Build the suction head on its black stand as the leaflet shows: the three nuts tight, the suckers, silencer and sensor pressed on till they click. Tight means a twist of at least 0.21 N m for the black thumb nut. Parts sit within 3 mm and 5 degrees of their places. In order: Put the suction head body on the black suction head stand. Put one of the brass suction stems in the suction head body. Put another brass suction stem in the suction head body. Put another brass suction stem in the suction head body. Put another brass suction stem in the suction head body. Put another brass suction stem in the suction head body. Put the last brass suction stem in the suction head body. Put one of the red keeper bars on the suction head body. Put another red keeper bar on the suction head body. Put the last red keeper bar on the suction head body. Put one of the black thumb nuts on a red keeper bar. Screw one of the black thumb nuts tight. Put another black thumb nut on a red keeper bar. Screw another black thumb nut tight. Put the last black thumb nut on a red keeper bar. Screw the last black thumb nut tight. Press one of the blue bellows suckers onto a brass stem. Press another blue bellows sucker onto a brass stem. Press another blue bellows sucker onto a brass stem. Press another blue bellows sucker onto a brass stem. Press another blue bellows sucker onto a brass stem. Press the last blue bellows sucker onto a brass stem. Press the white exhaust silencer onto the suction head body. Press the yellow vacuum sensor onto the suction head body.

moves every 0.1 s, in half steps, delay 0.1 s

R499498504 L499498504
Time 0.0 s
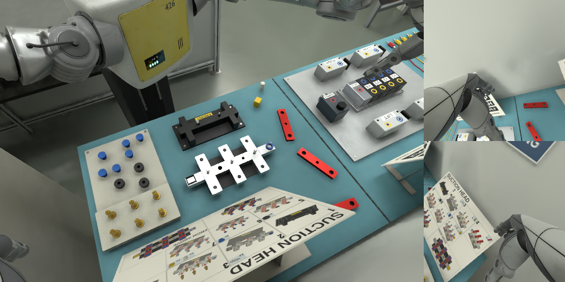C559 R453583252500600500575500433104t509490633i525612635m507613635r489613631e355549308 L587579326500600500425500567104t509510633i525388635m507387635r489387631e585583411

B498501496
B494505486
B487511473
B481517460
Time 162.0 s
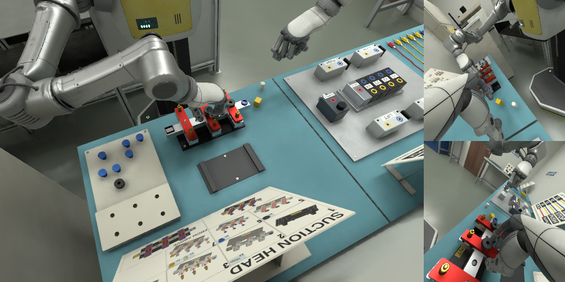C559 R504637359500600500591500542030t515526634i525573635m506572634r489543571e396606342 L560623401500600500590500543028t515480622i516418623m507453580r489457571e605591491

R504498532i500501500
R482498531t500501500i501503500
R480498536t501505500m500501500
R486500536t501509500
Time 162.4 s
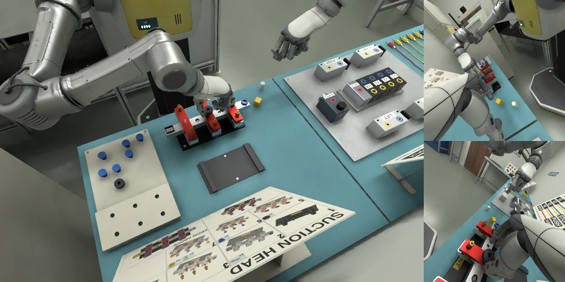C559 R501637365500600499591500542041t513518635i525575635m507575636r489543571e395606342 L559623401500600500590500543028t515480622i516418623m507453580r489457571e605591491

R486500530t502511499
R464500505t502512499
R443498478t502510499
R456500468t500501500
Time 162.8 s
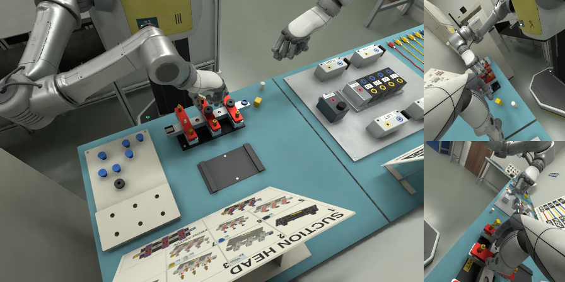C559 R495637365500600499591500542030t515530634i526575635m507576636r489543571e388607343 L560623402500600500590500543028t515480622i516418623m507453580r489457571e605591491

R488498470t499497500
R509500468501500502500t499495500m499492498
R514502464m498488497
R509502463m498485497
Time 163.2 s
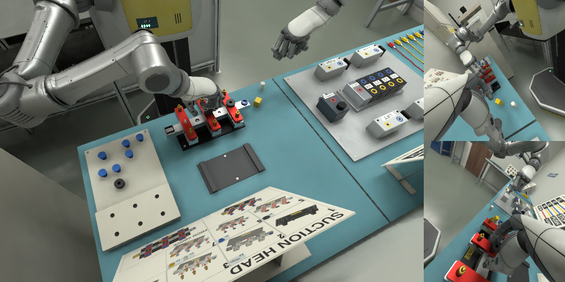C559 R496637360500600501590500543039t515526634i527580636m507583637r489543571e389607343 L560623402500600500590500543028t515480622i516418623m507453580r489457571e605591491

R509500470m499487497
R532500496i497490499
R552500525i497487499m501502501
R537500537i499494499m501505501
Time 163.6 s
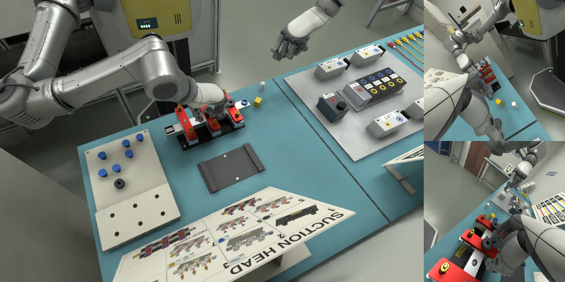C559 R502637358500600501590500543031t514526634i525574635m506571634r489543571e396606342 L559623401500600500590500543028t515480622i516418623m507453580r489457571e605591491

R504498532i501500500
R482498531i501503500
R479498534t501506500
R486498536t502509499
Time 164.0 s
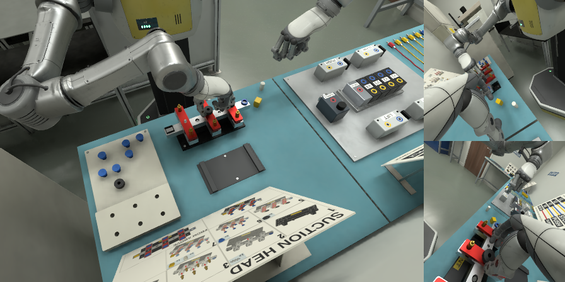C559 R501637365500600500590500543040t513519635i526575635m507575635r489543571e395607342 L559623401500600500590500543028t515480622i516418623m507453580r489457571e605591491

R486500530t502511499
R464500505t502512499
R443500478t502510499
R456498468t500501500
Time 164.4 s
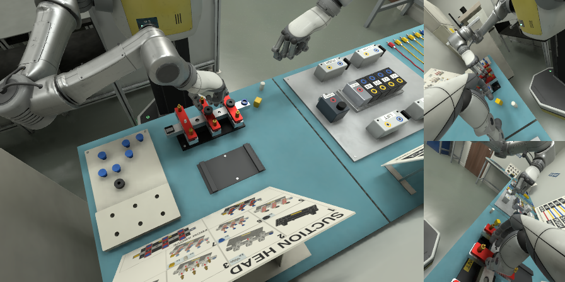C559 R495638365500600500590500543030t515530634i526576635m507576635r489543571e388607343 L560623402500600500590500543028t515480622i516418623m507453580r489457571e605591491

R488498470t499497500
R509500468t499496501m499492499
R514502464m498488498
R509502463t500498500m498486497
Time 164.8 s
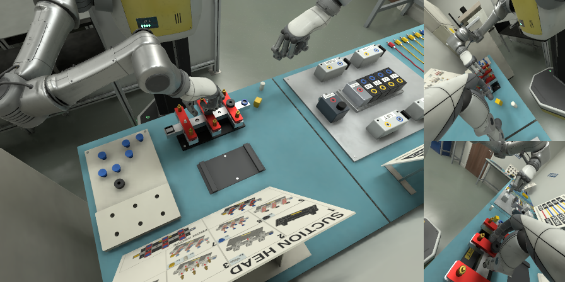C559 R496637359500600501590500543038t515527635i527582636m507580636r489543571e389607343 L560623402500600500590500543028t515480622i516418623m507453580r489457571e605591491

R509500470i498494500m499487497
R533500498i498489499
R552500525i498487499m500502501
R536498535i499494499m500505501
